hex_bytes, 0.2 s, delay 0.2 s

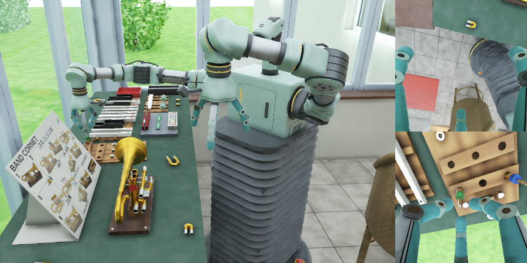R -496 618 1365, 0 100 -1, -65 -1 -76, 27, tips 0 -22 146, 19 11 147, -19 11 147. L 51 374 800, 0 100 0, -73 0 69, 142, tips 0 82 147, 71 -41 147, -71 -41 147. Base. Camera 735, 0 43 90, 100 0 0

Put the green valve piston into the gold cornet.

80B803800800800800CD1800800800800800800800800800800800800800800800000800800800800800800800800800800800800
